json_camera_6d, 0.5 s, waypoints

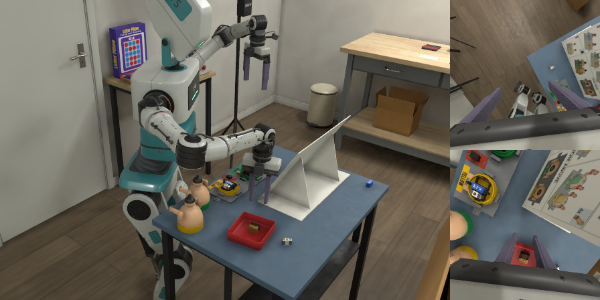R 121 173 1599, -3 88 48, 95 17 -25, 42. L 133 -300 1973, -2 88 47, 52 41 -75, 128. Base. Camera 979, 2 -88 -47
{"right": {"position": [0.121, 0.173, 1.599], "rotation": [0.303, -0.448, 0.841, 0.953, 0.168, -0.254], "gripper": 0.042}, "left": {"position": [0.133, -0.300, 1.973], "rotation": [0.851, -0.231, 0.472, 0.525, 0.410, -0.746], "gripper": 0.128}, "base": [0.000, 0.000, 0.000]}

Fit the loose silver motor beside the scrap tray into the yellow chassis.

{"right": {"position": [0.204, 0.258, 1.479], "rotation": [-0.013, -0.469, 0.883, 1.000, 0.017, 0.024], "gripper": 0.042}, "left": {"position": [0.133, -0.300, 1.973], "rotation": [0.851, -0.231, 0.472, 0.525, 0.410, -0.746], "gripper": 0.128}, "base": [0.000, 0.000, 0.000]}
